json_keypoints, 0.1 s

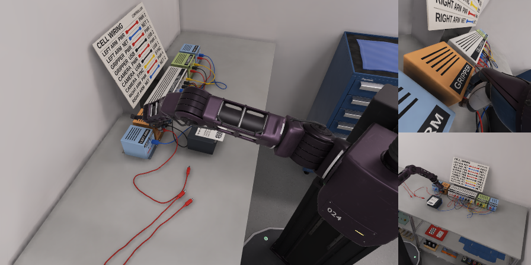R 163 -711 54, 4 -5 -100, -84 -54 0, 6, tips 6 28 104, 18 46 106, 5 47 105, -8 36 47, -19 35 42. Base. Camera 548 -50 831, -46 -50 -73, -74 68 0
{"arm": {"points": [158.6, -704.8, 173.5, 173.8, -703.9, 53.8, 152.2, -717.9, 53.7], "thumb": [5.9, 28.2, 104.0], "index": [17.9, 46.0, 105.7], "middle": [4.9, 47.1, 105.4], "ring": [-8.3, 36.4, 46.7], "little": [-18.6, 35.0, 42.4]}, "base": [0.0, 0.0, 0.000]}

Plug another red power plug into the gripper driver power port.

{"arm": {"points": [162.3, -709.6, 172.4, 176.0, -710.8, 52.8, 159.3, -721.8, 52.7], "thumb": [15.4, 55.8, 92.3], "index": [16.5, 30.9, 98.7], "middle": [4.2, 34.6, 99.1], "ring": [-8.3, 36.6, 46.5], "little": [-18.1, 35.0, 43.2]}, "base": [-0.1, -0.2, 0.000]}
